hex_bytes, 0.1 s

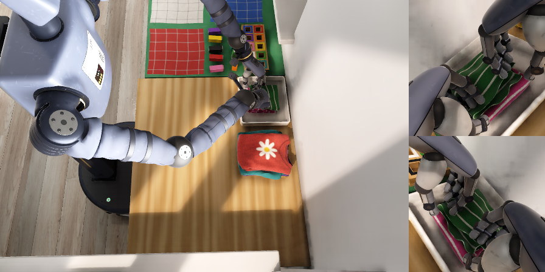R 204 1166 615, -12 98 14, 87 3 50, 23, tips 15 27 124, 21 65 125, 4 64 126, -13 64 122, -28 67 109. L 203 1178 696, -11 96 -25, -95 -3 32, 18, tips 15 -31 124, 21 -62 125, 4 -64 125, -13 -62 121, -27 -63 109. Base. Camera 1985, 1 93 37, 100 -1 0

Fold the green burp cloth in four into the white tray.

8017F480E800800800CE68007DE80D80081580D8008178008008528007FF84F80080381280E800800800CB5800800800800800800800800800800800800800800800800800800
